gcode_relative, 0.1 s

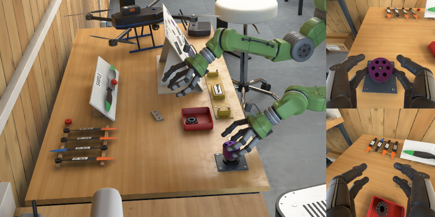R 660 -157 179, 83 9 -55, 11 -99 0, 60, tips 18 -38 147, 18 38 147, -18 38 147, -18 -38 147. L 546 114 71, 79 -16 -59, -21 -98 -1, 72, tips 19 44 147, 18 -44 147, -18 -34 150, -18 34 149. Base. Camera 1106 1453 994, -22 -85 -48, -96 27 -4

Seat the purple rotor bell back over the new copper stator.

T1 G91 G1 X0.0 Y0.0 Z0.0 A0.0 B0.0 C0.0 S59.9
T2 G91 G1 X0.1 Y-0.3 Z-3.6 A0.0 B0.0 C0.0 S72.4
